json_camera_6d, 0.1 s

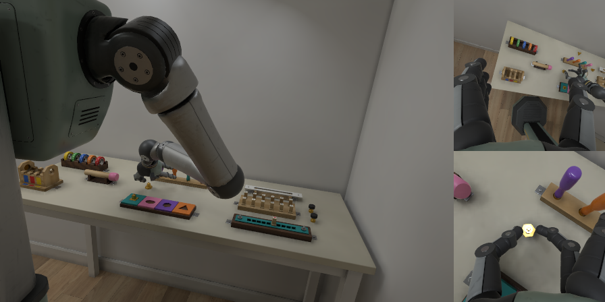R -328 116 1093, -27 51 82, 90 -17 40, 20, tips 0 -20 145, 23 102 129, 0 18 146, -23 102 129. L -735 -262 874, 17 56 81, 98 -13 -11, 126, tips 0 76 145, 23 -74 147, 0 -74 147, -23 -74 147. Base. Camera 520, 9 -95 -30
{"right": {"position": [-0.328, 0.116, 1.093], "rotation": [-0.346, -0.845, 0.408, 0.899, -0.175, 0.401], "gripper": 0.020, "thumb": [0.000, -0.020, 0.145], "index": [0.023, 0.102, 0.129], "middle": [0.000, 0.018, 0.146], "ring": [-0.023, 0.102, 0.129]}, "left": {"position": [-0.735, -0.262, 0.874], "rotation": [-0.045, -0.814, 0.579, 0.984, -0.135, -0.113], "gripper": 0.126, "thumb": [0.000, 0.076, 0.145], "index": [0.023, -0.074, 0.147], "middle": [0.000, -0.074, 0.147], "ring": [-0.023, -0.074, 0.147]}, "base": [0.000, 0.000, 0.000]}

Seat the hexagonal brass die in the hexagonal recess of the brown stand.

{"right": {"position": [-0.331, 0.127, 1.101], "rotation": [-0.346, -0.845, 0.408, 0.899, -0.175, 0.401], "gripper": 0.015, "thumb": [0.000, -0.019, 0.145], "index": [0.023, 0.102, 0.129], "middle": [0.000, 0.016, 0.146], "ring": [-0.023, 0.102, 0.130]}, "left": {"position": [-0.735, -0.262, 0.874], "rotation": [-0.044, -0.815, 0.578, 0.984, -0.134, -0.113], "gripper": 0.126, "thumb": [0.000, 0.076, 0.145], "index": [0.023, -0.074, 0.147], "middle": [0.000, -0.074, 0.147], "ring": [-0.023, -0.074, 0.147]}, "base": [0.000, 0.000, 0.000]}
